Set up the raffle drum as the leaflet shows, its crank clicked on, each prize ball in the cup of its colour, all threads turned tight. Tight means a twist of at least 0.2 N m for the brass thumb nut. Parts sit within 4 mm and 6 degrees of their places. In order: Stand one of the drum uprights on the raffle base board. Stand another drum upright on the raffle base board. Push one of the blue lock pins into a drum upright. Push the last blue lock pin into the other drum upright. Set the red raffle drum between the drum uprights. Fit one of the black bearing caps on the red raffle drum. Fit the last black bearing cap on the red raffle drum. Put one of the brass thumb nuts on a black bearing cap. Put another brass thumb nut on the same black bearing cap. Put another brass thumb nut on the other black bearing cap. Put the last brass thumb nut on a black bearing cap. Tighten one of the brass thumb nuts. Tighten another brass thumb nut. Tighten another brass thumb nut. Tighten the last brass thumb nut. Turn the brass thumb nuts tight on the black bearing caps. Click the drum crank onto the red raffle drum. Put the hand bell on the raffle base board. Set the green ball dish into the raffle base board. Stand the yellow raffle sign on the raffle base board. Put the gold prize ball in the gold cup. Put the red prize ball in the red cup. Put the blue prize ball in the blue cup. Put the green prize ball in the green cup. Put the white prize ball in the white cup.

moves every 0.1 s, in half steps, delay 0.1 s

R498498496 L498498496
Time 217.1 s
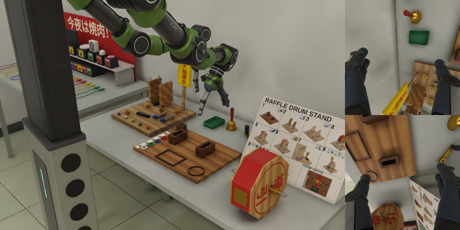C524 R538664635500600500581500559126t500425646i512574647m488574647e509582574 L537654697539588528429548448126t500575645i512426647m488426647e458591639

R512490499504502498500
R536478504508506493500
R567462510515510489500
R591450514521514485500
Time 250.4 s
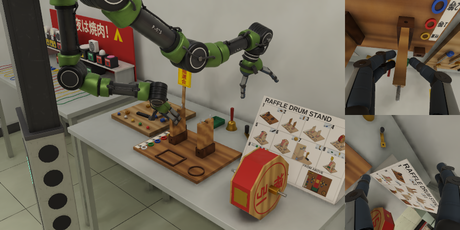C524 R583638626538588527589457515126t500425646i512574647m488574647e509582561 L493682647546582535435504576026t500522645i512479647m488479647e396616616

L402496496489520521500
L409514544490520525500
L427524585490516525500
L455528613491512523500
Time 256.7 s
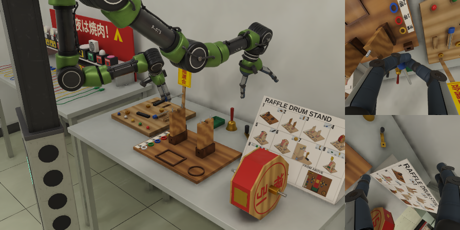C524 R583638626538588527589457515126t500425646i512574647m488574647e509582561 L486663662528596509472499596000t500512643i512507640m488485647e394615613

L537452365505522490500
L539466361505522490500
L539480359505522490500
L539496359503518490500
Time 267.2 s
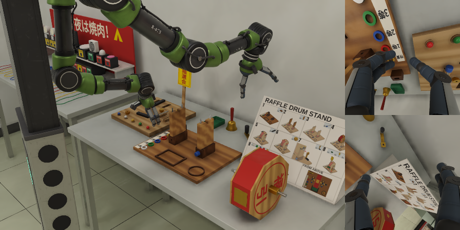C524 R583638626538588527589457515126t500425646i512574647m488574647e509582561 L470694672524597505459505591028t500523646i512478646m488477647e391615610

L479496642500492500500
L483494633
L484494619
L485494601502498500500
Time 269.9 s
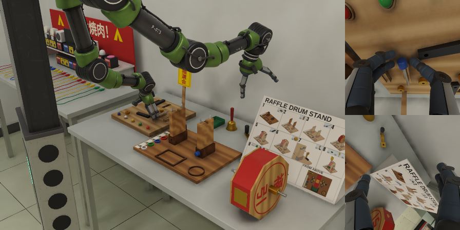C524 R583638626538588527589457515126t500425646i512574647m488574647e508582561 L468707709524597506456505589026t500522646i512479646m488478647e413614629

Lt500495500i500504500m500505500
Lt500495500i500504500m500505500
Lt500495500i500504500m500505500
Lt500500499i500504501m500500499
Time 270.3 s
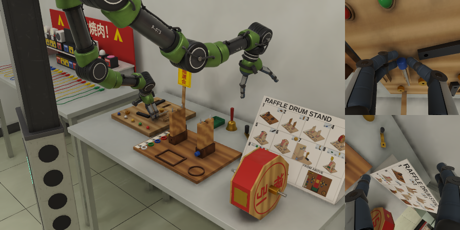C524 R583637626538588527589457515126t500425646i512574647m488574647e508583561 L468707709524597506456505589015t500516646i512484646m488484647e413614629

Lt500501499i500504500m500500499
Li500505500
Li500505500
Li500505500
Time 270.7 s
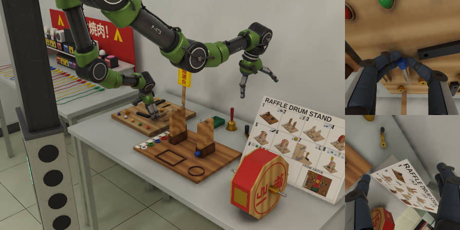C524 R583638626538588527589457515126t500425646i512574647m488574647e508582561 L468707709524597506456505589014t500517645i512488647m488483647e413614629

Li500505500
Li500505500
Lt500489496i500508496m500508497
Lt500478490i500515492m500517493
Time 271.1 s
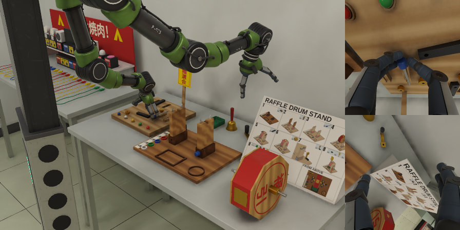C524 R583638626538588527589457515126t500425646i512574647m488574647e509582561 L468707709524597506456505589011t500517645i512493647m488484646e413614629

Lt500475487i500516490m500520491
L500498498t500481490i500509495m500518492
L500496496t500480489i500506496m500521491
L500484496t500478488i500507496m500524489
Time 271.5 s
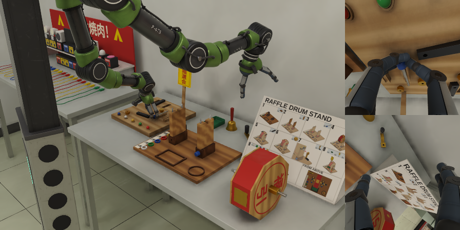C524 R583638627538588527589457515126t500425646i512574647m488574647e509582561 L468707709524597506456505589000t500512643i512505640m488484646e413614629

L500472494t500477487i500508495m500525488
L501460482502500500500i500509495m500526488
L500454466504500502500t500478488
L500458434506500504500t500483492i500504498m500523490
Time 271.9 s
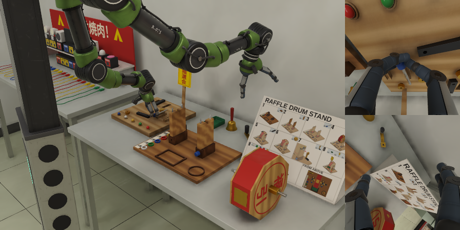C524 R583638626538588527589457515126t500425646i512574647m488574647e508583561 L468704709524597506456505590000t500510642i512505640m488483646e412615627

L500464402508500503500t500489496i500500501m500519493
L496476378508498503500t500493498i500498502m500516494
L493482366508498503500t500489496i500501500m500519493
L489490362506498502500t500485493i500503498m500521491
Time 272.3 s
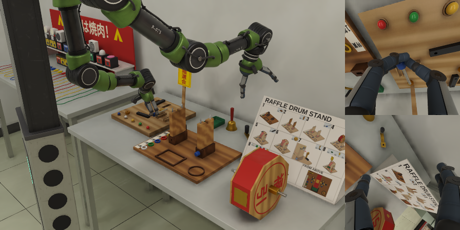C524 R583638626538588527589457515126t500425646i512574647m488574647e508583561 L468698695522597510455501590001t500512643i512504641m488483646e404616617

L487498361t500482491i500506496m500523490
L483504361t500480489i500508495m500525488
L481508361498500498500t500478488i500509495m500527487
L479512361496502498500
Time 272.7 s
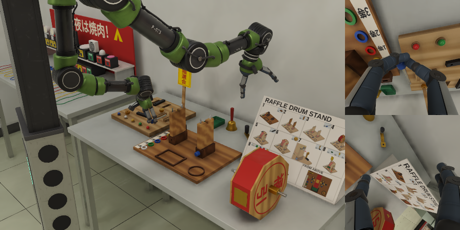C524 R583637626538588527589457515126t500425646i512574647m488574647e509582561 L466697672520597514454497589000t500511643i512505640m488483646e391615610

L477516363494502498500m500529486
L475520363494504498500i500508495
L477524365494504496500
L487528371496506496500
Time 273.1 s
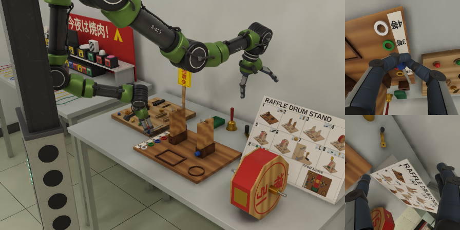C524 R583637626538588527589457515126t500425646i512574647m488574647e509582561 L463699650521597512455499589000t500511643i512506640m488483646e380613612

L500530378496506494500
L515530397498506494500
L529528420498506494500
L535520454
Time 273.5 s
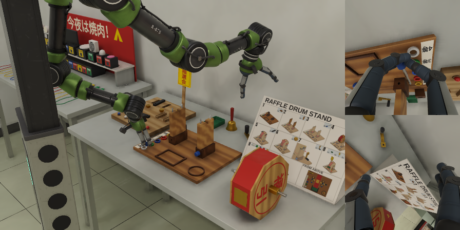C524 R583637626538588527589457515126t500425646i512574647m488574647e509582561 L463704630525596510458501591000t500511643i512506640m488483646e379613620

L533512482
L524504496t500481491i500507496m500528487
Lt500486495i500502499m500523490
Lt500492497i500498501m500519492
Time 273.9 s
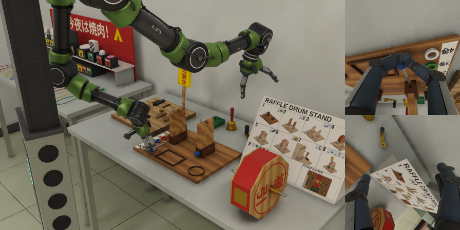C524 R583638626538588527589457515126t500425646i512574647m488574647e509582561 L468707625526596509459502591000t500511643i512506640m488483646e385614620

Lt500494498i500497502m500517493
hold
hold
L500500500
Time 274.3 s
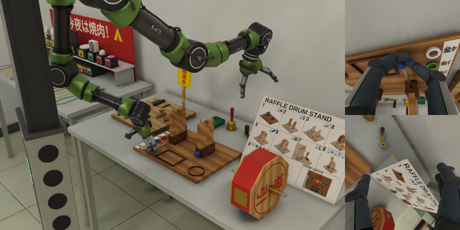C524 R583638626538588527589457515126t500425646i512574647m488574647e509582561 L469707625526596509460502591001t500512644i512504642m488484646e386614620

L502500504500502498500
L504500506
L505498510
L507498510
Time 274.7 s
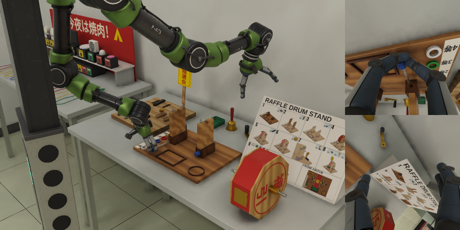C524 R583638626538588527589457515126t500425646i512574647m488574647e509582561 L469707625527596509460503592001t500512644i512504642m488484646e386614620

L507498510502502500500
L507500510
L507500512
L509500511500502498500
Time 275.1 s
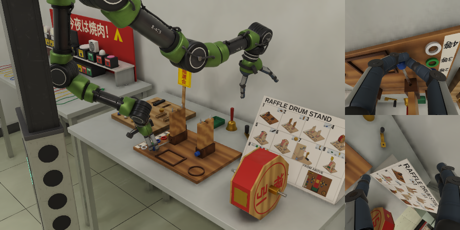C524 R583638626538588527589457515126t500425646i512574647m488574647e509582561 L471707627527596509461502592001t500512644i512504642m488484646e386614619

L509498509
L511498509
L511498509
L511498509
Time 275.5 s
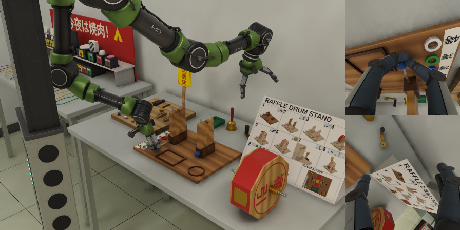C524 R583638626538588527589457515126t500425646i512574647m488574647e509582561 L472707629528596508462503592001t500512644i512504642m488484646e387614619

L511498507
L511498509
L509498509
L509498509
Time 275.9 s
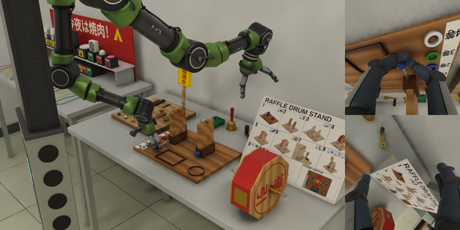C524 R583638626538588527589457515126t500425646i512574647m488574647e509582561 L474707631528596508462503592001t500512644i512504642m488484646e388615618

L509500509
L509500509
L509500509
L511498509
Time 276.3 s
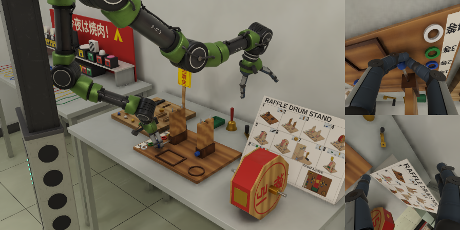C524 R583638626538588527589457515126t500425646i512574647m488574647e509582561 L476707633528596508462503592001t500512644i512504642m488484646e390615617

L511498507
L511498507
L509498509
L509498509
